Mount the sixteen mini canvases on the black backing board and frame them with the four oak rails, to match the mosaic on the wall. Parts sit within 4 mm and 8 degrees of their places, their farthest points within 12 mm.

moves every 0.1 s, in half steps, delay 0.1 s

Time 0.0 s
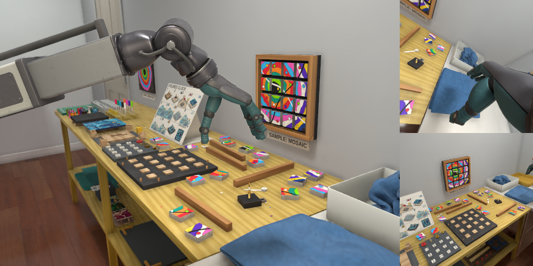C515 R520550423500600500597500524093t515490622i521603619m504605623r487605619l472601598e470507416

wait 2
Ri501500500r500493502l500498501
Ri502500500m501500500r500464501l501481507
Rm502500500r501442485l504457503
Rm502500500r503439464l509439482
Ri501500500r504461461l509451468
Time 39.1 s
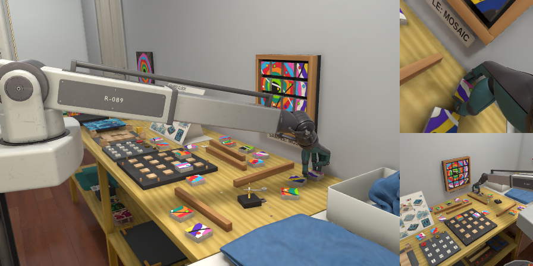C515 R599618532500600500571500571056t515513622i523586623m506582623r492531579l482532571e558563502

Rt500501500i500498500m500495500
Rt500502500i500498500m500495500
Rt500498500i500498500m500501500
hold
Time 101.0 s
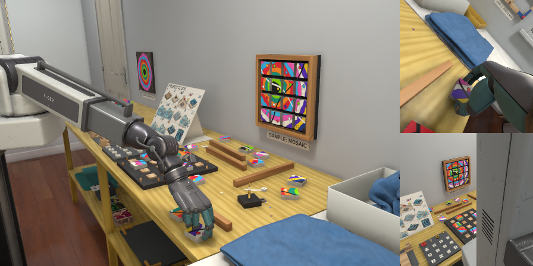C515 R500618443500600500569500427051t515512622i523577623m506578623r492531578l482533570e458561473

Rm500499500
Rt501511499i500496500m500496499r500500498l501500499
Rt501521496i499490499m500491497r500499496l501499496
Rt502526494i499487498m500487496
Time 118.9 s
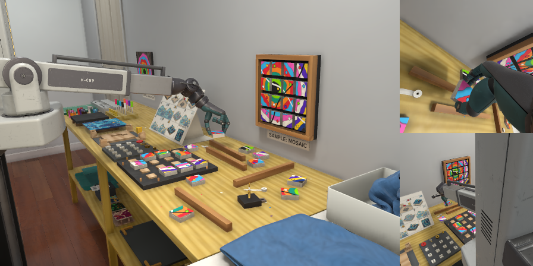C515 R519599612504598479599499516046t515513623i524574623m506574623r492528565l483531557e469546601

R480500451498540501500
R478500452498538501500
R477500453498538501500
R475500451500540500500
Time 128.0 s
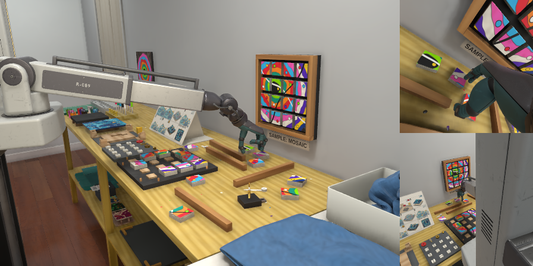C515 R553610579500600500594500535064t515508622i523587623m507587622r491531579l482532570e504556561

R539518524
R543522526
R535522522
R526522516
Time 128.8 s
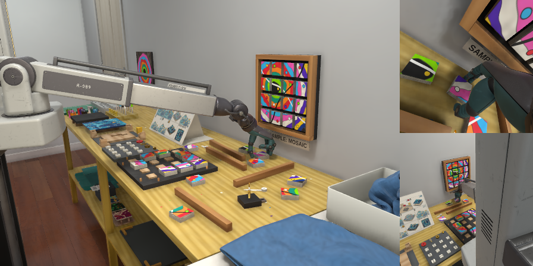C515 R563618586500600500594500535064t515508622i523587623m507587622r491531579l482532570e514563567

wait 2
Rt500503500i500498500m500497500
Rt500505500i500496500m500495500
hold
Ri500497500m500495500
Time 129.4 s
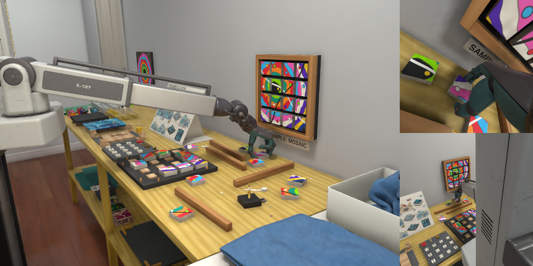C515 R563618586500600500594500535056t515512622i523583623m507583623r491531579l482532570e514563567

Rt500502500i500497500m500495500
Ri500497500
Rt500502500i500497500m500496500
Rt500503500i500497500m500495500
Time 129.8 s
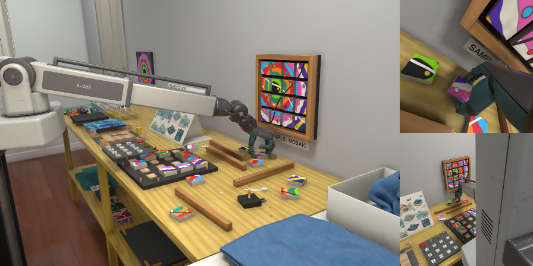C515 R563618586500600500594500535050t516514622i523580623m506578623r491531579l482532570e514563567

Rt500499500i500497500m500501500
Ri500496500m500501500
hold
Rt500507499i500499500m500496500r500500499
Rt501517497i500496499m500492498r500499496l501500497
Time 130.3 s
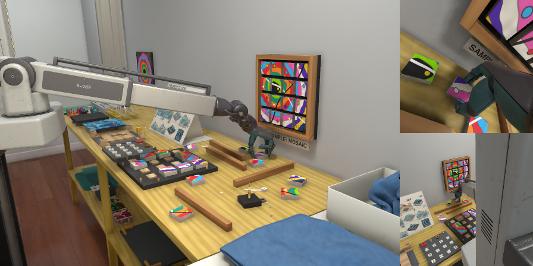C515 R563618586500600500594500535051t515512622i523577623m507579623r491531579l482532570e514563567

Rt502526494i499491499m499488497l502499496
Ri499488499m499487497r500499496
Rt501524495i499487499m499486497r500499496l502499496
Rr500499496l501499496
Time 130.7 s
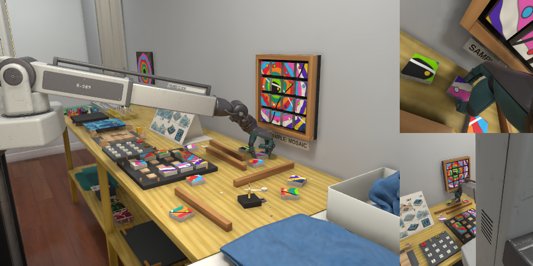C515 R563618586500600500594500535046t516516622i523578623m506577623r492530575l483531567e514563567

Rt501524494r500499496l501499496
Rr500499496l501499496
R491490494t502525494r500499496
R476470483r500499496l500500498
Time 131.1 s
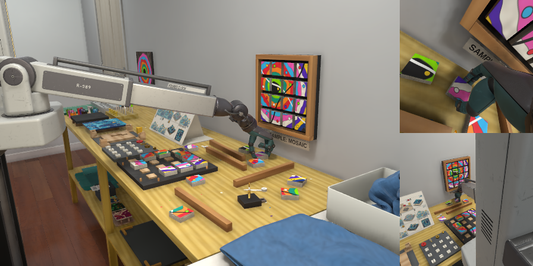C515 R563618586500600500594500535046t515516622i523577623m506576623r492529571l484530562e514563567

R460450472r500499496l500501498
R450438464500502500500
R453438457500510500500r500500496l500501499
R468440447500522500500
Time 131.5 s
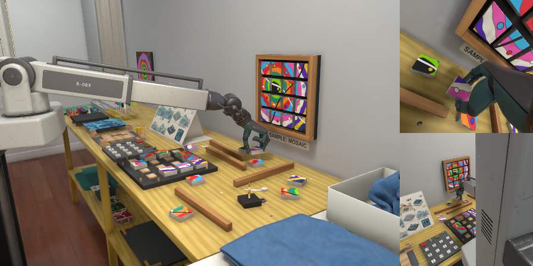C515 R554607580501600500594499534046t515516622i523577623m506576623r492528567l483530558e503552561

R476458438500532503500
R476480434500536503500
R472496432500536500500
R469500431500538500500
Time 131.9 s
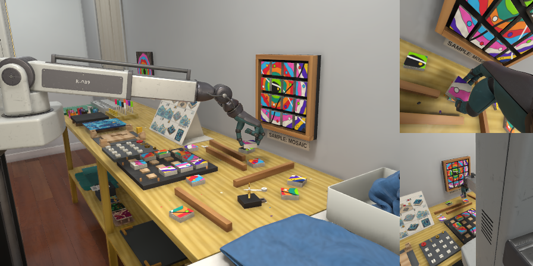C515 R549599568500600500599500514046t515516622i523577623m506576623r492528566l483531557e497546556

R464500432498538501500m500487496r500501498l501500500
R463502433498538501500
R461502434498538501500
R458500434500538500500
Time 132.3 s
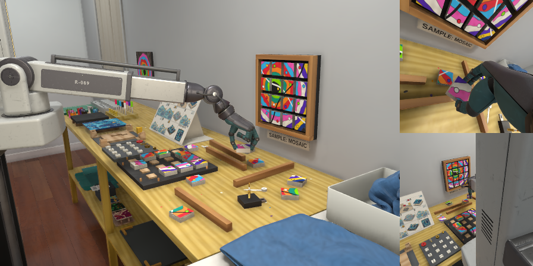C515 R541599554500600500599500486046t515516622i523577623m506576623r492529565l483531557e488546550

R454500435500538500500
R451502437498538501500
R449502438498536501500
R446502440498536501500
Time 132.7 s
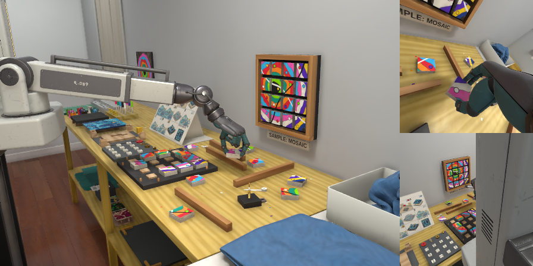C515 R531599540501600501591500459046t515515622i523577623m506576623r492529565l483531557e479546545

R444502441500538503500
R441502444500538503500
R438502446498538501500
R436500447498538501500
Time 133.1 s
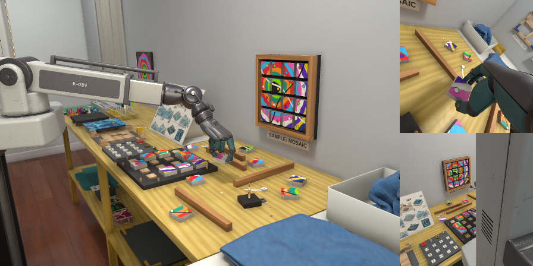C515 R519599527500600501576500435046t515515622i523577623m506576623r492529565l483531557e470545540

R438500451498536501500
R439502455500534503500
R446502465500530503500
R457502474498524501500
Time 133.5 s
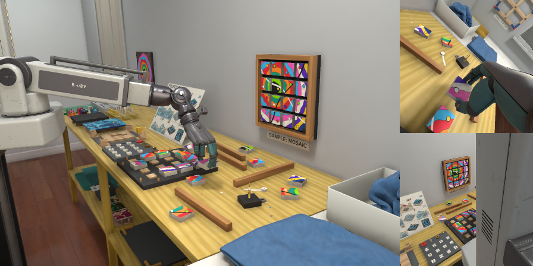C515 R505599516501600500556500417046t515515622i523577623m506576623r492529565l483531557e461545536

R474502484498516501500
hold
hold
hold
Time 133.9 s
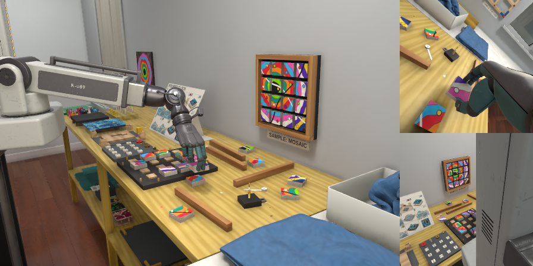C515 R498599512501600500546500411046t515515622i523577623m506576623r492529565l483531557e457545535

hold
hold
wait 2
B499502500
B497508500
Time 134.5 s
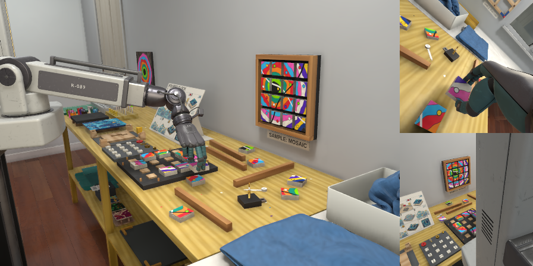C515 R498600512500600500546500411046t515515622i523577623m506576623r492529565l483531557e457545535

B494517500
B492527500
R499498506500500500500 B489535500
B486541500
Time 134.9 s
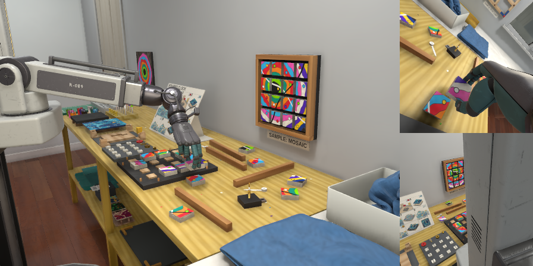C515 R494600520500600500546500411046t515515622i523577623m506576623r492529565l483531557e454545541

B484546501
B484551501
B483553500
B483553500
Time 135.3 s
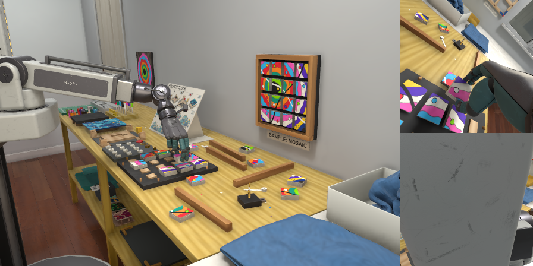C515 R482599539500600500546500411046t515515622i523577623m506576623r492529565l483531557e443545558

R502500499 B483551500
B484548500
B485543500
B488537500
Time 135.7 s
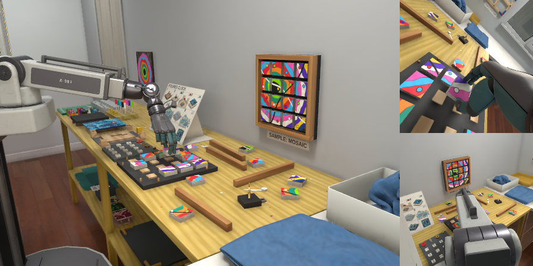C515 R469599560500600500546500411046t515515622i523577623m506576623r492529565l483531557e428545582

B490530500
B493521500
B496512500
hold
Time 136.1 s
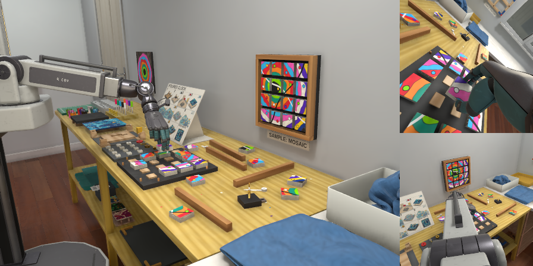C515 R463599568500600500546500411046t515515622i523577623m506576623r492529565l483531557e423545590

hold
hold
hold
R499500491500510500500
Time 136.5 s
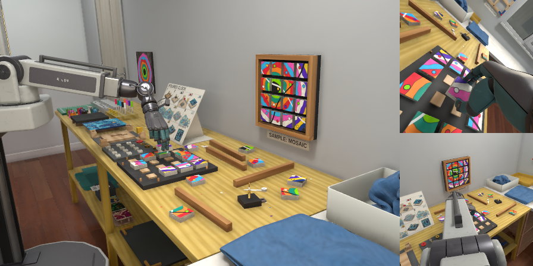C515 R463600569500600500546500411046t515515622i523577623m506576623r492529565l483531557e423545591

R497500478500520500500
R494500470500528500500
R491500470500532500500
R488502469500536500500
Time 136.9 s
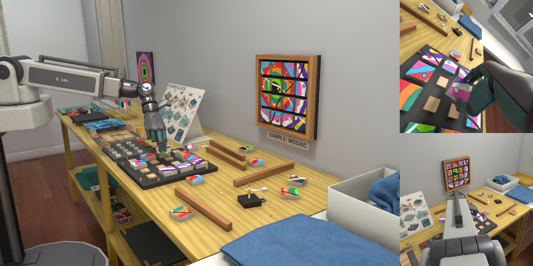C515 R462599564500600500531500405046t515515622i523577623m506576623r492529565l483531557e425545589

R488502469500538503500
R486500470500536503500
R486500473500536500500
R486500476500536500500
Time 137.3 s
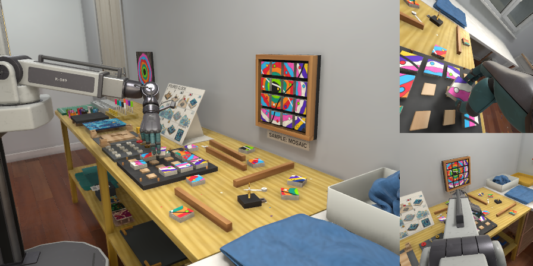C515 R459600557500600500504500400046t515515622i523577623m506576623r492529565l483531557e429545586

R487500478498536501500
R486500480498536501500
R486500483501536502500
R484500484501536502500
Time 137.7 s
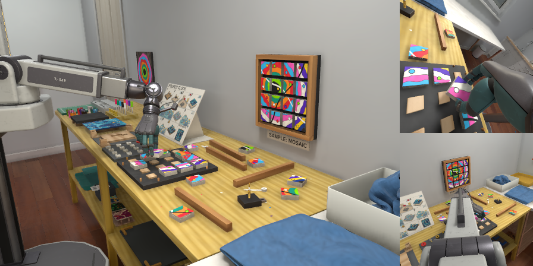C515 R455599553500600500477500403046t515515622i523577623m506576623r492529565l483531557e433545583

R485502486498536501500
R486502488498536501500
R486500490501536502500
R487500492501536502500
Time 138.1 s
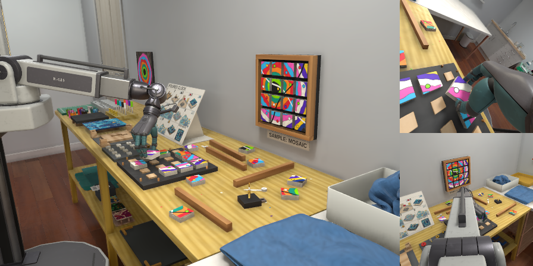C515 R452599550500600500449500414046t515515622i523577623m506576623r492529565l483531557e438545578

R488500494500536500500
R490502497500536500500
R492502499501536502500
R492512499501534502500
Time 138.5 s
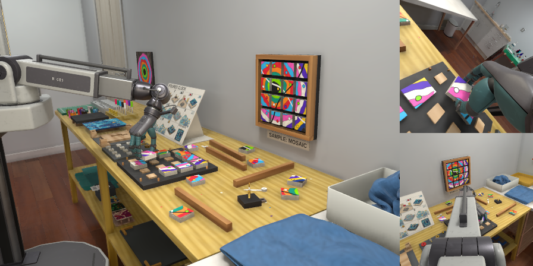C515 R449600549500600500430500429046t515515622i523577623m506576623r492529565l483531557e441546575

R493524500500530500500
R496536501500520500500
R500538500501510502500
R501524502501504502500
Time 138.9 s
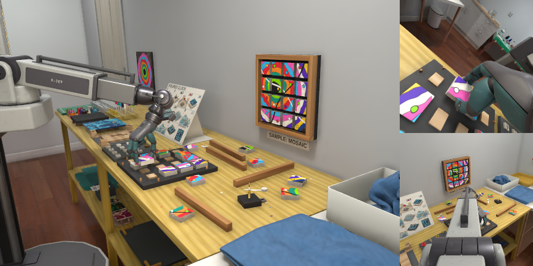C515 R448605549500600500418500443046t515515622i523577623m506576623r492529565l483531557e444550571

hold
R502500499
R502500499
R502502499
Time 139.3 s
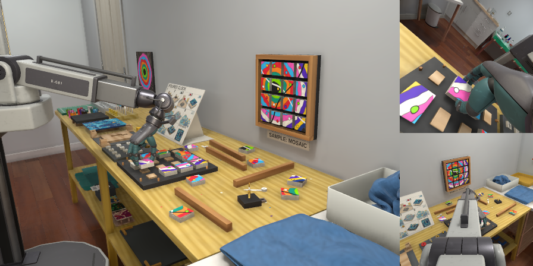C515 R448607549500600501417500444046t515515622i523577623m506576623r492529565l483531557e444552571

R498510501
R496518501
R497518500500502500500
R500514500
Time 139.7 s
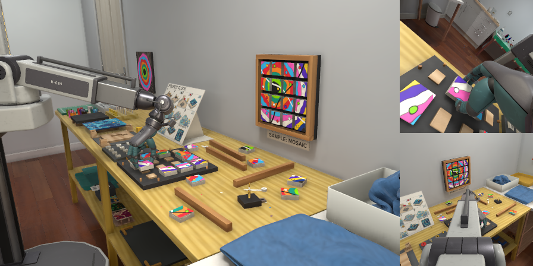C515 R447610549500600501417500445046t515515622i523577623m506576623r492529565l483531557e444555571

R500512500
R500512500
R500510500
R503508500
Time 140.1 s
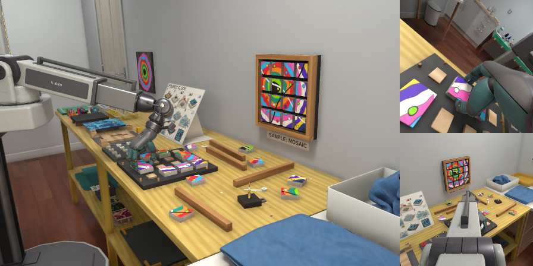C515 R447613549500600501417500445046t515515622i523577623m506576623r492529565l483531557e444557570

R503506500
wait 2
Rt501519496i499491499m500490497
R502500499t500506499i500497500m500497499r500500499
Rt500499500i500501500m500501500r500500501
R500498500r499500500
R500496500t500499500i500501500m500501500r500500499
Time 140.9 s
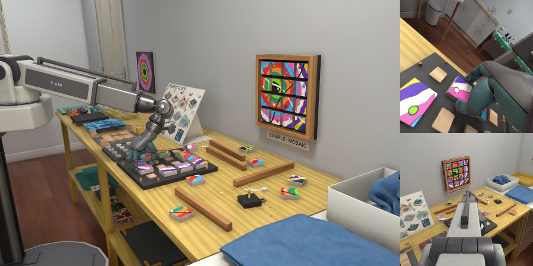C515 R447613549500600501417500445048t515514622i523578623m506577623r493529565l484531557e444557571

R503492500i500501500r500500499
R503480500t500498500i500503500m500503500
R499472498498500501500t500494500i500507500m500507500r500500503l500500502
R488478489496500505500t500492500i500509500m500510500r499501505l499500508
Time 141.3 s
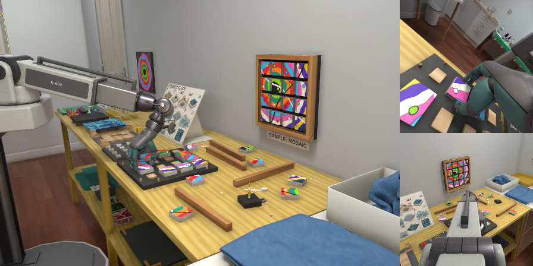C515 R447611549500600501417500445051t515513622i523580623m506579623r492529565l484531557e444555571

R478486479493500507500t500495500r499501505l499500507
R470496472492500510500m500504500r499501503l499501509
R468504471491500511500r500501503
R479510481t500501500r500501503l500501505
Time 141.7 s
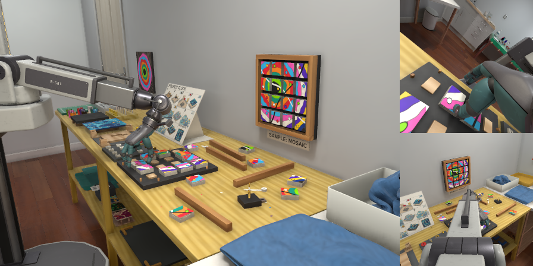C515 R442607545495600497417494445067t515506622i524589623m506588623r492530571l482531564e442554569

R494514492r500501503l501501504
R502518499r500501503
R501520502r500501503l500501502
R501524502l500501502
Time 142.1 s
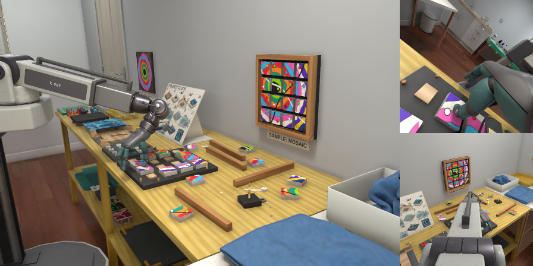C515 R440610542492600494417490445067t515507622i524589623m506588623r492531576l482531569e440557568

R501528502
R502528499499500506500t499499501
hold
Rt498497501
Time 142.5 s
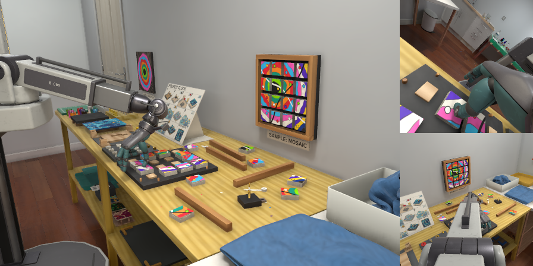C515 R440610543495600495417493445065t516509621i524589623m506588623r492532578l482532571e440557568

hold
R502522499t498494501i500502499m500503500
R500496497t498492502
R504468492497496510500t498491502
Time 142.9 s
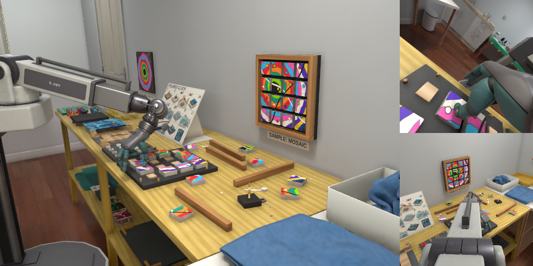C515 R440610543495600496417494445067t515508621i524590623m506590623r492532578l482532571e439557567

R519450472497484507500t499495501
R533450450500472503500t501501499
R541470437500464500500t501503499
R543490433499460498500t501503499
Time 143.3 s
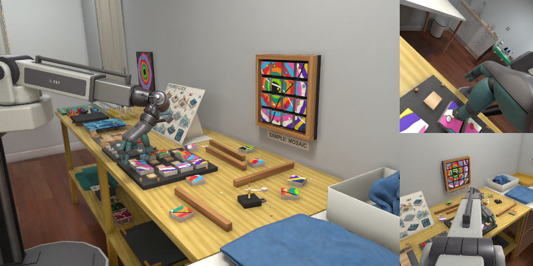C515 R445601533493600494428491431074t514502622i524591623m506591623r492532578l482532571e442549563

R545500432499460498500
R545502432502462499500
R544500435500460497500
R544500437500460497500
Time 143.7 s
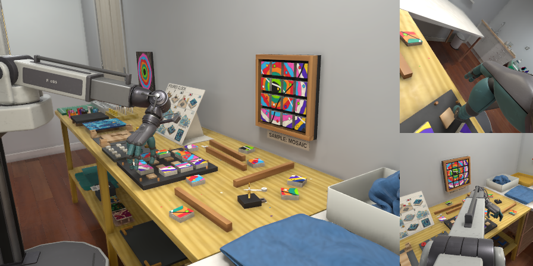C515 R454601520495600494448493415072t515504622i524591623m506591623r492532578l482532571e443549556

R543500440500460497500
R545500439500460497500
R543500440500460497500
R542500441502462499500
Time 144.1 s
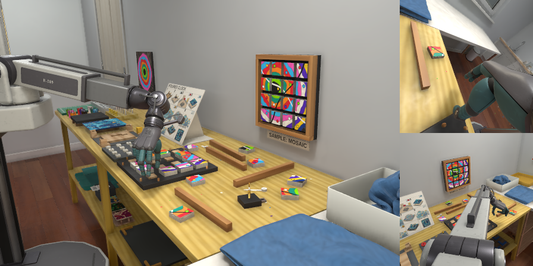C515 R463601507498600494475494403072t515504622i524591623m506591623r492532578l482532571e444548547

R541500444502462499500
R540500445502460496500
R538500446502460496500
R538500446502462499500
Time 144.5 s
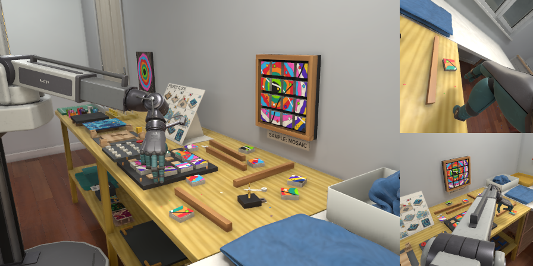C515 R471601495500600496503496400072t515504622i524591623m506591623r492532578l482532571e444548536

R536500447502462499500
R535500449502460499500
R534500451502460499500
R533500453502462499500
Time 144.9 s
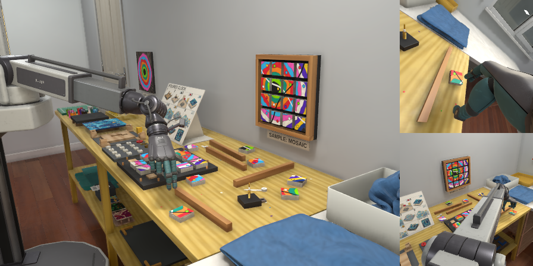C515 R479601484500600498532498405072t515504622i524591623m506591623r492532578l482532571e445548523

R530498452502462499500
R528500453502462499500
R526516457502464499500
R522532462502466499500
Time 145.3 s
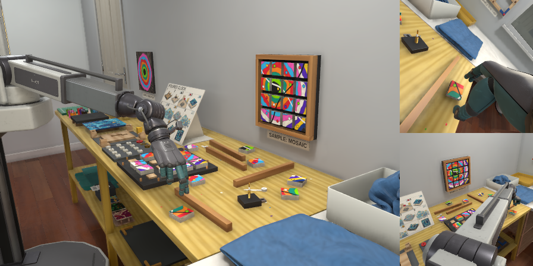C515 R486602472500600500560500420072t515504622i524591623m506591623r492532578l482532571e446549507

R516542474502476499500
R508544487
R502528496499496498500
hold
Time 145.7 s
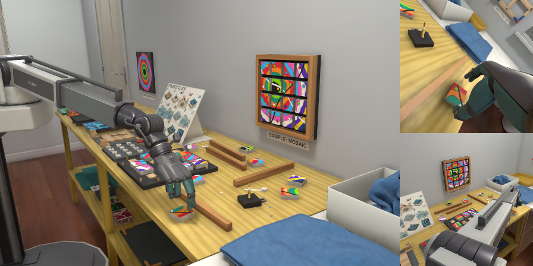C515 R488610468500600500568500427072t515504622i524591623m506591623r492532578l482532571e446555501

R501500502500500500500
hold
R501502502t500501500i500499500m500498500
R501512502t500504500i500495500m500495500
R501524502i500494500
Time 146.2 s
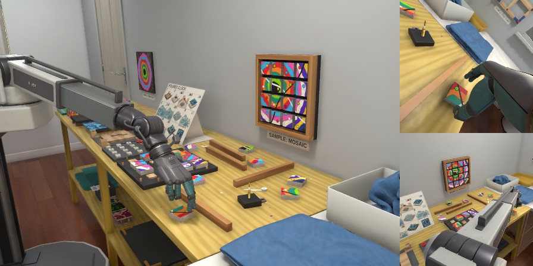C515 R488610468500600500569500427072t515504622i524590623m506591623r492532578l482532571e446556500

R500530503500502500500t500504500i500493500m500495500
R498528501t500503500i500493500m500495500
R501520502t500503500i500493500m500495500
R503514500t500503500i500494500m500495500
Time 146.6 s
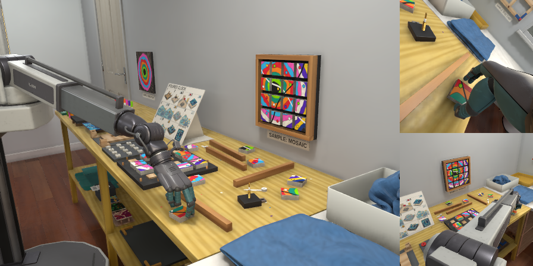C515 R488616468500600500568500427060t515509622i523582623m506585623r492532578l482532571e446561501

R501508502t500503500i500494500m500495500
Rt500504500i500495500m500495500
Rt500504500i500495500m500495500
Rt500499500i500501500m500495500
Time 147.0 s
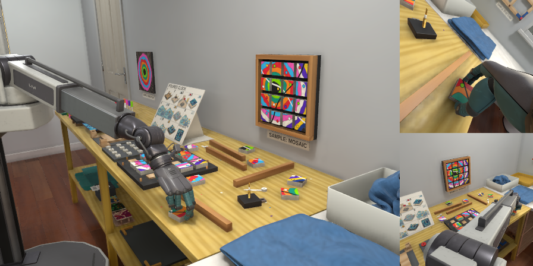C515 R488618468500600500568500427050t515512622i524576623m506578623r492532578l482532571e446563501

Rm500495500
Rt501510499i500496500m500496499r500499499l501500499
Rt501521496i499491499m500493498r500499496l501499497
Rt502529493i499487498m500490496l502499496
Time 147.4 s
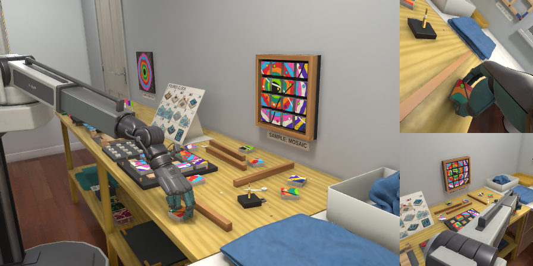C515 R488618468500600500568500427048t515512622i524575623m506575623r492532578l482532570e446563501

Rt502526494m499488496r500499496l502499496
Ri499485498m499486496r500499496l502500496
Rt501525494r500499496l501499496
Rr500499496l501499496
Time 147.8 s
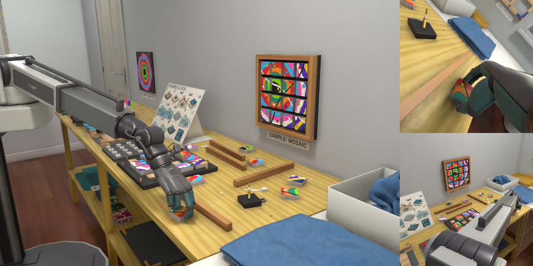C515 R488618468500600500568500427046t515515622i524576623m506576623r492530574l483531565e446563501

Rr500499496l501499496
Rr500499496l501500497
Rr500499496l501500498
Rr500499496l500500498
R501484502
